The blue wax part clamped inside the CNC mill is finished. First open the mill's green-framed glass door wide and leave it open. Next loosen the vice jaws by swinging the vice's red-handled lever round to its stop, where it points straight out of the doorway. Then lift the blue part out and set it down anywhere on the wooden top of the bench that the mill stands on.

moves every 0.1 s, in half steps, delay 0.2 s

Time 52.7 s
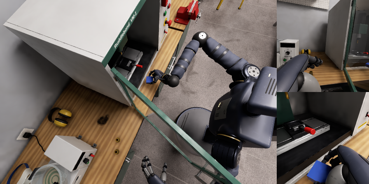C569 R499729357441581495490500600029t514516624i516577625m506545562r490543556l478542551e578678397 L502703224498560580586542472096t515512623i521394624m504394625r487393622l472396602e585734166

R500532500
R502522499t503521496
R502518499
R500514500
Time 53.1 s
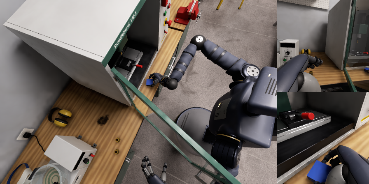C569 R498740358441581495491500600029t514516624i516577625m506545562r490543556l478542551e576684396 L502703224498560580586541472096t515512623i521394624m504394625r487393622l472396602e585734166

R500508500
hold
hold
hold
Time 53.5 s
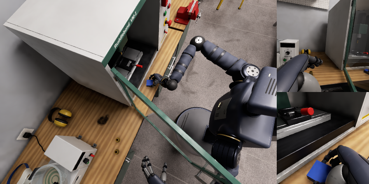C569 R498742358441581494490500600029t515517624i516577625m506545562r490543556l478542551e576686396 L502703224498560580586542472096t515512623i521394624m504394625r487393622l472396602e585734166

Rt501511499i501490499
Rt499500500i500499500
Rt500498500i500501500
Rt500497500i500502500
Rt500497500i500503500
Rt500492500i500508500m500499503r500499502l500499501
Rt500492500m500499507r500496503l500500503
Rt500494500m500499509r500499505l500499504
Ri499502500r500499504l501497504
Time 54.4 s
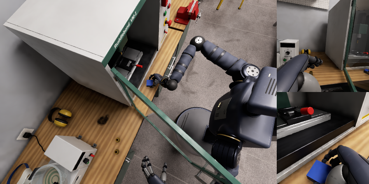C569 R498742358441581494490500600037t515512625i516582626m506545563r490543556l478542551e576686396 L502703224498560580586542472096t515512623i521394624m504394625r487393622l472396602e585734166

Rm500500505r500501505l501498505
R500494500r500499505
R504484499
R508468497m500500501r500500502l500500502
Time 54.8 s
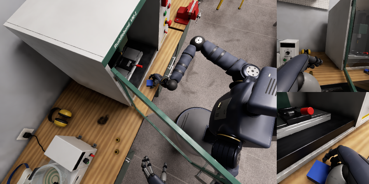C569 R498742358441581494491500600045t515505625i515587625m506543572r490541562l478539556e576686396 L502703224498560580586542472096t515512623i521394624m504394625r487393622l472396602e585734166

R511454495r500500501
R520444490
R531436485
R540434481
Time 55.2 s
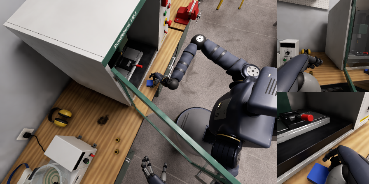C569 R500736357441581494490500600045t515505625i515587625m506543574r490540565l478539560e577683397 L502703224498560580586541472096t515512623i521394624m504394625r487393622l472396602e585734167

R543432479
R538440482e512454500
R527456487e509452496
R514476493e507464496
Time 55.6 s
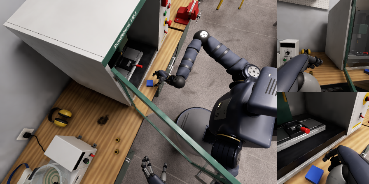C569 R507722353441580494491500600045t515505625i515587625m506543574r490540566l478539560e579675398 L502703224498560580586542472096t515512623i521394624m504394625r487393622l472396602e585734167

R505490497e503482498
Re502494499
hold
hold
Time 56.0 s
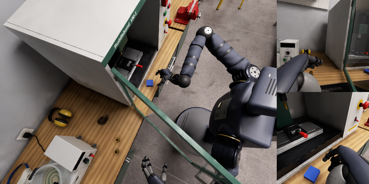C569 R511716351441580495491500600045t515505625i515587625m506543574r490540566l478539560e581668397 L502703224498560580586542472096t515512623i521394624m504394625r487393622l472396602e585734166

hold
hold
R501502497
hold
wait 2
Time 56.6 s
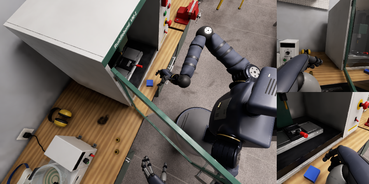C569 R511716351441581494490500600045t515505625i515587625m506543574r490540566l478539560e581668397 L502703224498560580586542472096t515512623i521394624m504394625r487393622l472396602e585734166

hold
hold
hold
hold
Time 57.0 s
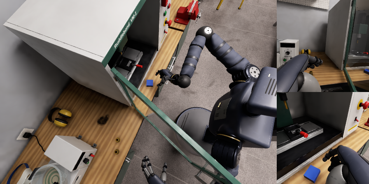C569 R511716351441581494490500600045t515505625i515587625m506543574r490540566l478539560e580668396 L502703224498560580586542472096t515512623i521394624m504394625r487393622l472396602e585734166

hold
hold
hold
hold
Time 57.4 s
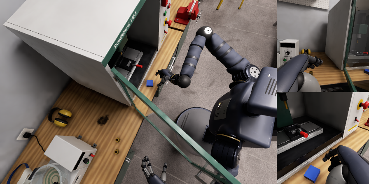C569 R511716351441581494490500600045t515505625i515587625m506543574r490540566l478539560e580668397 L502703224498560580586542472096t515512623i521394624m504394625r487393622l472396602e585734166

done
